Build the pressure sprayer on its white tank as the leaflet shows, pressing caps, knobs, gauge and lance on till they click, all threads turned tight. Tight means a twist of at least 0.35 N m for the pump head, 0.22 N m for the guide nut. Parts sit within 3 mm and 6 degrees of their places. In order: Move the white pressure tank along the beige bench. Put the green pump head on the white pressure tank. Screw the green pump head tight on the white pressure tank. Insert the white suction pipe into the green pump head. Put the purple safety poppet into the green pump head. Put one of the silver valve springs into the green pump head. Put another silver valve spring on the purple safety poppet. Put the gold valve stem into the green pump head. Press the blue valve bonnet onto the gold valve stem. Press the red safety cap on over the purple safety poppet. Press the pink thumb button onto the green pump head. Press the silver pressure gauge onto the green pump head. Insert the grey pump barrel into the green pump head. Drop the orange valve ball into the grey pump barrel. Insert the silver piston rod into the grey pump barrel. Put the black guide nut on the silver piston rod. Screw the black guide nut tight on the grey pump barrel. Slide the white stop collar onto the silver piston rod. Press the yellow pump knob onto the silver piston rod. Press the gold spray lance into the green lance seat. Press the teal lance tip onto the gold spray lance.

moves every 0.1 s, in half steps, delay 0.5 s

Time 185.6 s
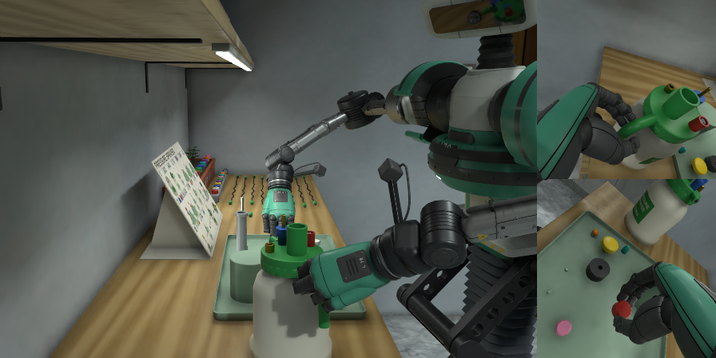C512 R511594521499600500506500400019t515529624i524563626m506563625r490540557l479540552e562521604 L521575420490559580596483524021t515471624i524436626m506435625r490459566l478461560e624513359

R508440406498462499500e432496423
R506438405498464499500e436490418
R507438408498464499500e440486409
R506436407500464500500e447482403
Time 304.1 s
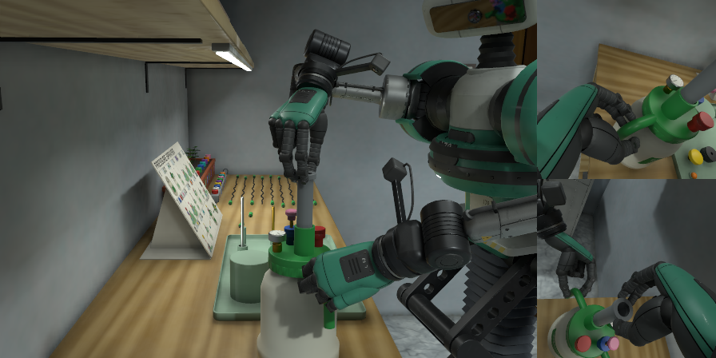C512 R516536439500600499448500415026t514525624i524566625m506566625r490543556l478542551e526503545 L523575420495559580597483519021t515471624i524435626m506435626r490460566l478461559e624512359

R503544499
R500560500
R500568500
R500566500
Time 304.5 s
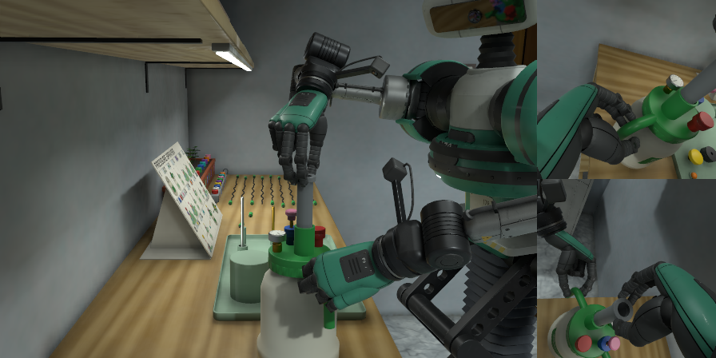C512 R516537439500600499448500415026t514525624i523566625m506566625r490543556l478542551e526503545 L523575420495559580597483519021t515471624i524435626m506435626r490460566l478461559e624512359

R502546501
R500524500
R500508500
R500502500502500501500
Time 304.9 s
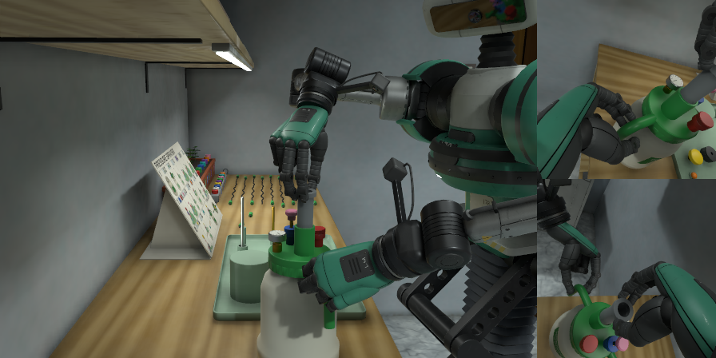C512 R516546439500600499448500415026t514525624i523566625m506566625r490543556l478542551e525508546 L523575420495559580597483519021t515471624i524435626m506435626r490460566l478461559e624512359

hold
hold
Rt502513497i499493498m501495498
Rt501504499i500498499m500498499
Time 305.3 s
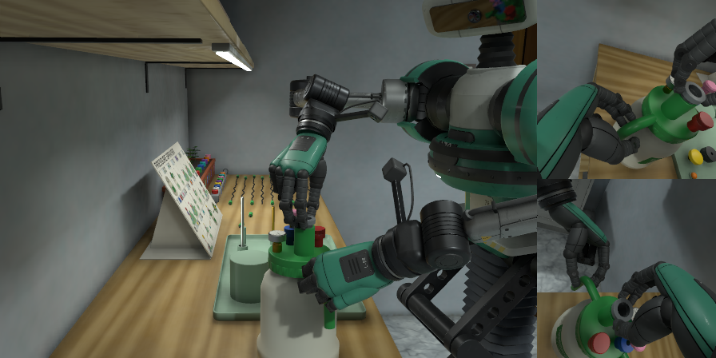C512 R516554439500600499448500415026t514525624i523566625m506566625r490543556l478542551e525511547 L523575420495559580597483519021t515471624i524435626m506435626r490460566l478461559e624512359

Rt500499500i500501500m500501500
Ri500501500
Rt500499500i500502500m500502500
Rt500498500i500502500m500502500
